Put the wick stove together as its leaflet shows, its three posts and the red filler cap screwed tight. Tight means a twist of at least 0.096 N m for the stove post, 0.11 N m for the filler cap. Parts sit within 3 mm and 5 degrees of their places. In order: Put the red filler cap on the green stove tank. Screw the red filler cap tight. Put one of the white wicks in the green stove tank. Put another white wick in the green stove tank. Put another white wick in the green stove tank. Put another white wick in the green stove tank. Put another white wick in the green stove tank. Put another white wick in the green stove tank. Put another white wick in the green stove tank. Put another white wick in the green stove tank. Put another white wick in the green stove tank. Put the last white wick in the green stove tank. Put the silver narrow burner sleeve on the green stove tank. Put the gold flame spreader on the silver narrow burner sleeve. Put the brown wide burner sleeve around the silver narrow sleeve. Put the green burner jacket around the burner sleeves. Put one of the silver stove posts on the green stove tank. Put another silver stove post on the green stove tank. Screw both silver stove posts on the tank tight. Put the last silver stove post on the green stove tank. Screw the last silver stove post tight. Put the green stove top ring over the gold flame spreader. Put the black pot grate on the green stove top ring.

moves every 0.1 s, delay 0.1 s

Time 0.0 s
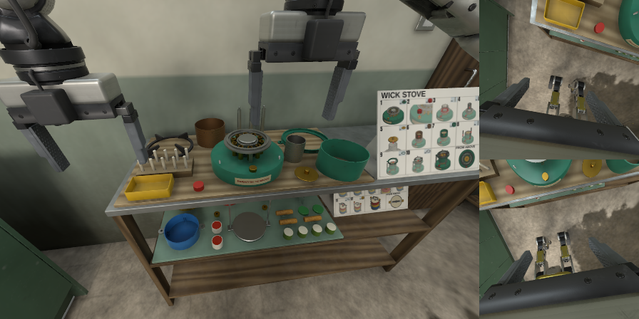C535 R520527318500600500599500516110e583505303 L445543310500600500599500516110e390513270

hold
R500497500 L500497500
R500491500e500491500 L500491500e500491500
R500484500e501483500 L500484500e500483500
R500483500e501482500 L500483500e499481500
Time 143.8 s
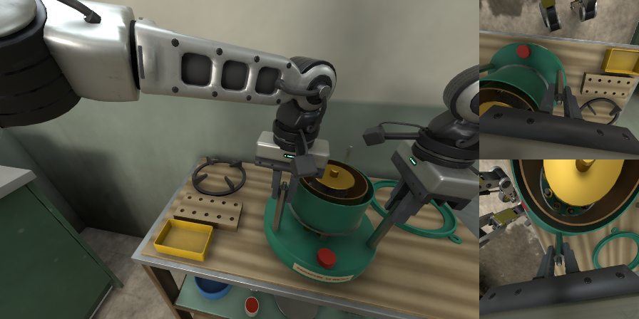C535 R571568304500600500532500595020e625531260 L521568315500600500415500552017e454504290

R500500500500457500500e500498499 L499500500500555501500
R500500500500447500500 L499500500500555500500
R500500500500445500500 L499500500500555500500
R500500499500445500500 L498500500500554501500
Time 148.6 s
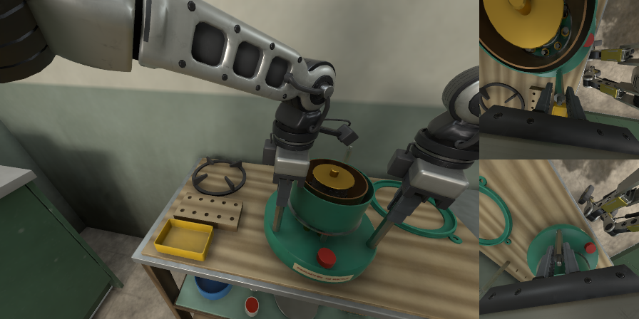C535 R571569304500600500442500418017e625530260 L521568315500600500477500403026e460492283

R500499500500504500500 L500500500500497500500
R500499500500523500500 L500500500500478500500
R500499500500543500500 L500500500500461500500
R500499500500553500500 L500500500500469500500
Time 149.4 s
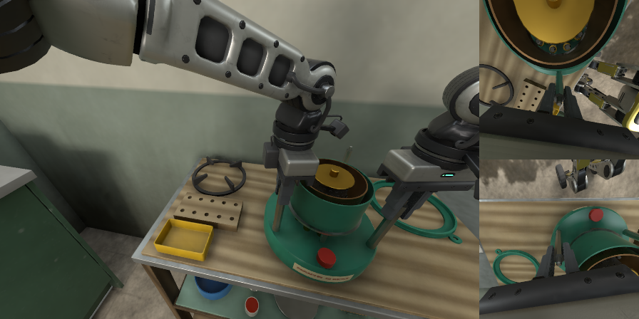C535 R571569304500600500402500519017e625531260 L521568315500600500485500401017e460492282

R500499500500555500500 L500500500500555500500
R500499500500555500500 L500500500500555500500
R500499500500555500500 L500500500500555500500
R500499500500555500500 L500500500500555500500e494509506
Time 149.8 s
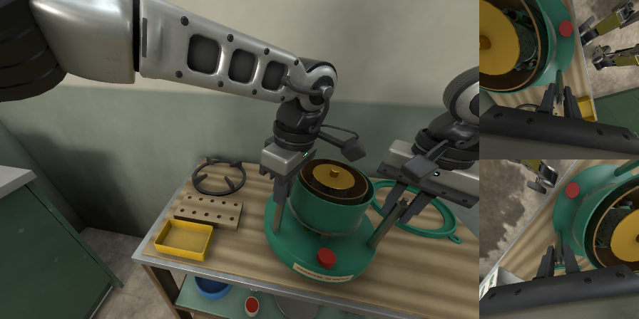C535 R571569304500600500446500584017e625531260 L521568315500600500418500443017e457497286

R500499500500555500500 L500500500500555500500
R500499500500555500500 L500500500500555500500
R500499500500551500500 L499500500500555500500
R500500500500532500500 L499500500500555500500
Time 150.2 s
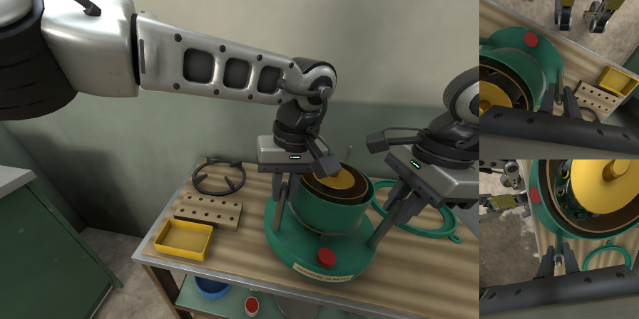C535 R571569304500600500523500597017e625531260 L521568315500600500402500521017e454501289

R500500500500508500514 L499500500500555500500
R500500500500479500509 L499500500500555500500
R500500500500457500500 L499499500500555501500
R500500500500447500500 L499499500500555501500
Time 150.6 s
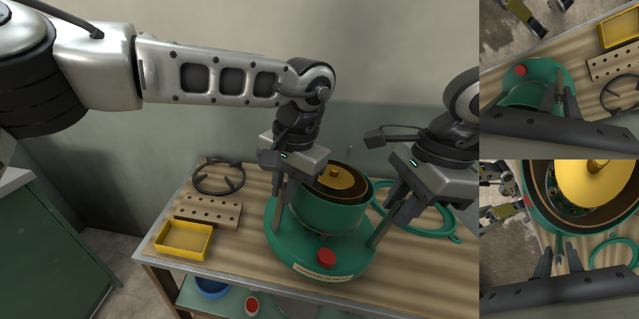C535 R571569305500600500501500600026e625531260 L521568315500600500449500586017e453506292

R500500499500445500500e500498500 L499499500500555500500
R499500499500445500500 L499499500500555500500
R499500500501445500500 L499499500500555500500
R500500500501445500500 L499499500500555500500
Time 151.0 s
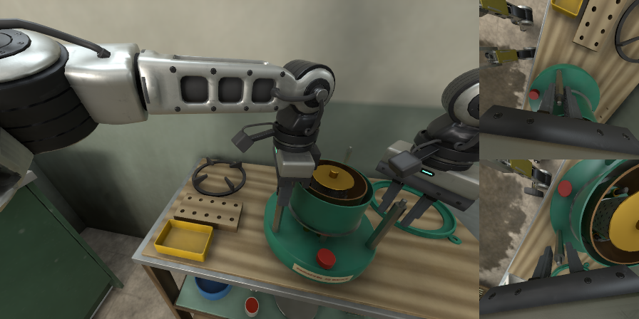C535 R571569304500600500428500569026e625531260 L521569315501600500528500596017e452511293

R500500500500445499500 L499499500500555500500
R500500500500445499500 L499499500500555500500
R499500500500445500500 L499499501501555500500
R500500500500445500500 L499499501501555500500
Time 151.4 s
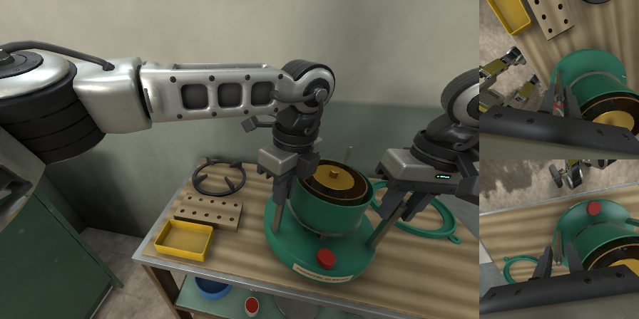C535 R571569304500600500400500495026e625531260 L521569315500600500589500546017e452515294

R500500500500445500500 L499499501501555500500
R500500500500445500500 L499499501501555500500
R500500500500445500500 L499499501501555500500
R500499500500445500500 L499499501501555500500
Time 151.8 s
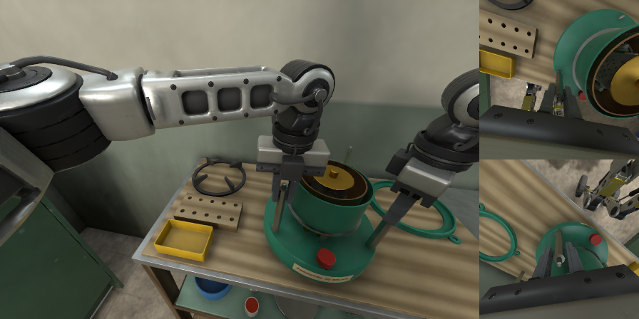C535 R571569304500600500436500424026e625531260 L521569315500600500594500466017e451518295

R499499500500445500500 L500499501500551500500
R499500500500445500500 L500499501500532500500
R500500500500445500500 L500500500501508500514
R500500500500445500500 L500500500500479500509e499494498
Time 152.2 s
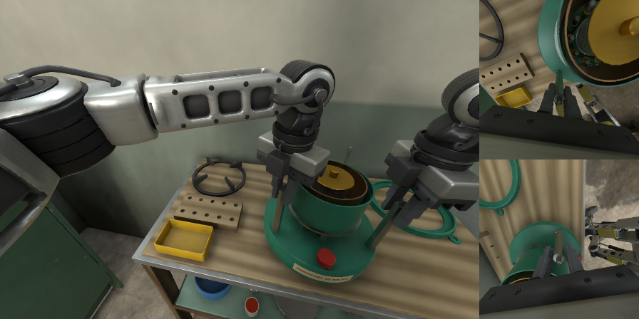C535 R571569304500600500512500401026e625532260 L521569315500600500569500427031e452519295

R500500500500445500500e499500501 L500500500500457500500
R500500500500445500500 L500500500500447500500
R500500500500445500500e500499500 L500500499500445500500
R500500500500445500500e499500501 L500500500500445499500
